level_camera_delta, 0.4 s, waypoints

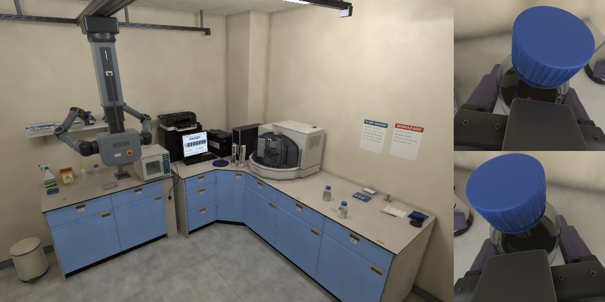R -1315 615 2679, -78 50 38, 43 0 90, 72. L -1443 616 2588, -9 51 86, 99 0 11, 73. Base. Camera 2124, 0 35 94, 100 0 0

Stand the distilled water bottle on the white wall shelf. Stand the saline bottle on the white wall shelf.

R500504500500500500490 L501504500500500500490 B500500500
